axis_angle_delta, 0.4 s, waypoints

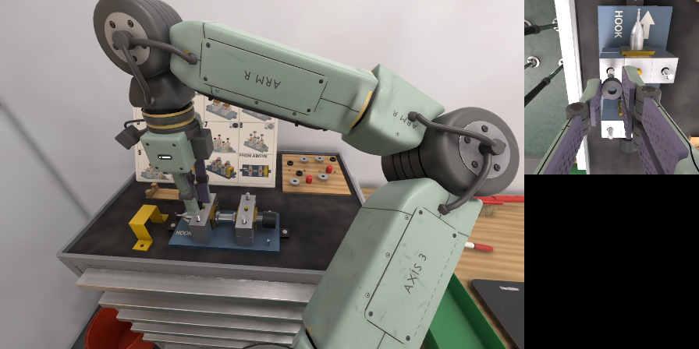R 495 145 1090, 0 0 -100, 100 0 0, 19. Base. Camera 242 6 1349, 79 5 -61, 7 -100 0

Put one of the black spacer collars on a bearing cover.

position: -0.1 0.4 -0.5; rotation: 0.95 0.31 0.00 0.3; gripper: 0.9
base: 0.0 0.0 0.0
